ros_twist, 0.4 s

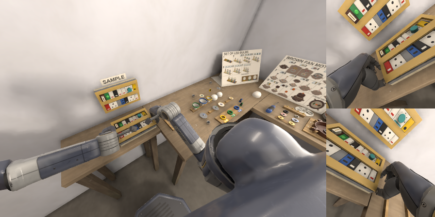R 497 -254 48, 14 -1 -99, 99 -2 14, 19, tips 12 23 124, 14 71 125, 7 43 73, -10 41 64, -22 40 58. L 499 -9 45, 14 0 -99, -99 0 -14, 18, tips 13 -24 124, 14 -71 125, 7 -44 72, -10 -41 64, -21 -39 58. Base. Head -35 45. Camera 100 -47 586, 58 -40 -70, -57 -82 0

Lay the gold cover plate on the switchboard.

right_twist: {linear: {x: 0.003, y: 0.006, z: -0.004}, angular: {x: 0.00, y: 0.00, z: 0.00}}
right_gripper: {position: 0.020}
right_thumb: {thumb_x: 0.000, thumb_y: 0.000, thumb_z: 0.000}
right_index: {index_x: 0.000, index_y: 0.000, index_z: 0.000}
right_middle: {middle_x: 0.000, middle_y: 0.000, middle_z: 0.000}
right_ring: {ring_x: 0.000, ring_y: 0.000, ring_z: 0.000}
right_little: {little_x: 0.000, little_y: 0.000, little_z: 0.000}
left_twist: {linear: {x: 0.003, y: 0.006, z: -0.006}, angular: {x: 0.00, y: 0.00, z: 0.00}}
left_gripper: {position: 0.019}
left_thumb: {thumb_x: 0.000, thumb_y: 0.000, thumb_z: 0.000}
left_index: {index_x: 0.000, index_y: 0.000, index_z: 0.000}
left_middle: {middle_x: 0.000, middle_y: 0.000, middle_z: 0.000}
left_ring: {ring_x: 0.000, ring_y: 0.000, ring_z: 0.000}
left_little: {little_x: 0.000, little_y: 0.000, little_z: 0.000}
cmd_vel: {linear: {x: 0.000, y: 0.000}, angular: {z: 0.000}}
head: {pan: 0.00, tilt: 0.00}
